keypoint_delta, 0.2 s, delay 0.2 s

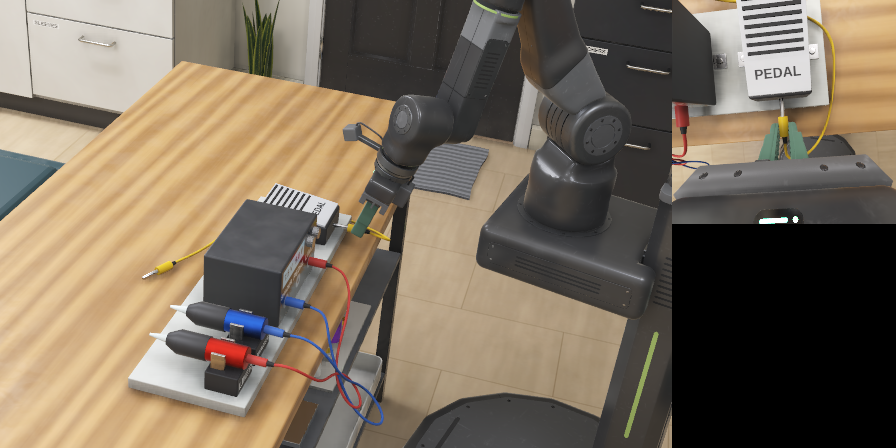R 113 914 1506, -32 94 9, 28 0 96, 13. Base. Camera 962, 4 52 85, 100 -8 0

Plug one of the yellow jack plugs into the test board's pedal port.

R482499505503501512496500488 B500500500
